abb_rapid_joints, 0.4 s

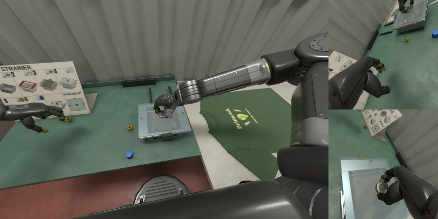R joints 110 39 -122 123 57 -38 58, 409 -56 110, 2 2 -100, 71 70 3, 27, tips 15 25 124, 24 67 125, 7 67 126, -10 43 56, -22 42 51. L joints 47 92 -47 105 112 -58 -37, 391 413 152, 0 0 -100, -71 71 0, 46, tips 15 -17 124, 24 -77 125, 6 -77 125, -10 -40 66, -21 -39 60. Torso joints 326. Base. Head -9 49. Camera 77 -10 553, 63 -10 -77, -16 -99 0
T_ROB_R: MoveAbsJ [110.4,38.6,-121.6,123.2,56.8,-38.3,58.4], vmax, fine, tool0;
T_ROB_R: g_MoveTo 27.4;
T_ROB_R: Set_thumb [14.7,24.7,124.2];
T_ROB_R: Set_index [23.9,66.9,125.1];
T_ROB_R: Set_middle [6.9,67.2,125.5];
T_ROB_R: Set_ring [-9.9,43.2,55.8];
T_ROB_R: Set_little [-21.7,41.7,50.8];
T_ROB_L: MoveAbsJ [47.2,91.6,-46.8,105.4,112.1,-57.9,-37.1], vmax, fine, tool0;
T_ROB_L: g_MoveTo 45.5;
T_ROB_L: Set_thumb [15.0,-16.6,124.1];
T_ROB_L: Set_index [23.6,-77.0,125.4];
T_ROB_L: Set_middle [6.0,-77.3,125.0];
T_ROB_L: Set_ring [-9.7,-40.4,66.1];
T_ROB_L: Set_little [-21.5,-39.1,59.8];
Set_torso [326.1];
Set_base [0.0,0.0,0.0];
Set_head [-9.0,49.5];

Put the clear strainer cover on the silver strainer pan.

T_ROB_R: MoveAbsJ [108.4,38.8,-121.2,122.9,54.7,-38.5,59.1], vmax, fine, tool0;
T_ROB_R: g_MoveTo 12.0;
T_ROB_R: Set_thumb [17.7,54.7,113.2];
T_ROB_R: Set_index [21.9,50.9,120.1];
T_ROB_R: Set_middle [5.9,52.2,119.5];
T_ROB_R: Set_ring [-10.3,42.8,55.8];
T_ROB_R: Set_little [-21.3,41.7,50.7];
T_ROB_L: MoveAbsJ [47.1,91.7,-46.9,105.3,112.2,-57.7,-37.2], vmax, fine, tool0;
T_ROB_L: g_MoveTo 45.6;
T_ROB_L: Set_thumb [15.0,-17.0,124.1];
T_ROB_L: Set_index [23.6,-76.5,125.5];
T_ROB_L: Set_middle [6.0,-76.9,124.7];
T_ROB_L: Set_ring [-10.6,-40.4,66.2];
T_ROB_L: Set_little [-21.0,-39.1,59.1];
Set_torso [327.6];
Set_base [0.0,0.2,0.0];
